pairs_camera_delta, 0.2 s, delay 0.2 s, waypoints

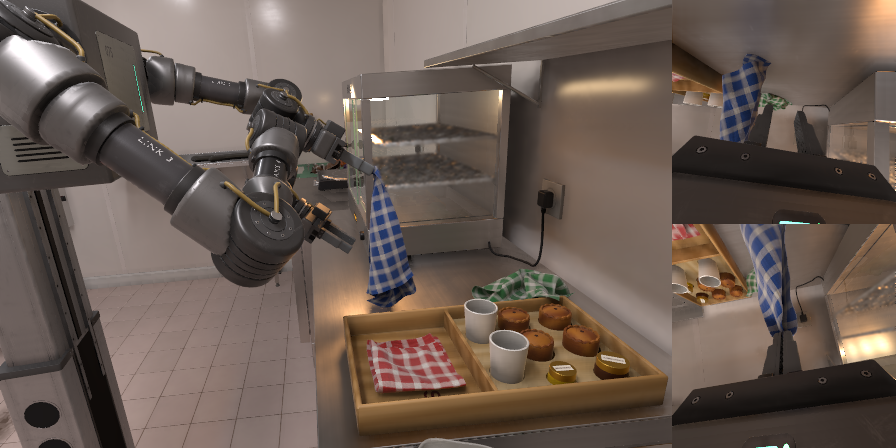R 61 -112 821, 85 44 29, -17 -28 94, 2. L 29 47 976, 84 54 1, 23 -38 90, 31. Base. Camera 456, -7 -95 -30

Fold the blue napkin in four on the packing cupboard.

R: position x=-11 y=+15 z=+46 rotation rx=+0.2 ry=+0.3 rz=-0.9 grip=+1 | L: position x=-29 y=+0 z=+46 rotation rx=-4.2 ry=-1.3 rz=+1.4 | base forward=+0 left=+0 turn_left=+0.0
